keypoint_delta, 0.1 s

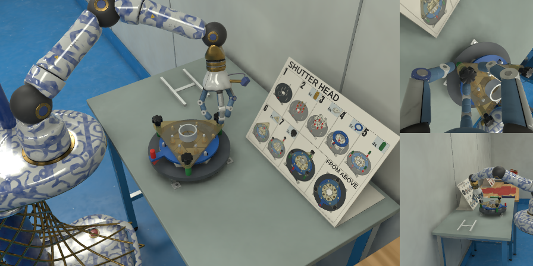R 23 877 1000, 3 93 -36, -78 -20 -59, 51, tips 0 -33 147, 29 16 147, -29 17 146. Base. Camera 994, -3 69 73, 100 4 0

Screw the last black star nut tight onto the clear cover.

R500500497491506520510496490t500500500i501500500m500500500 B500500500
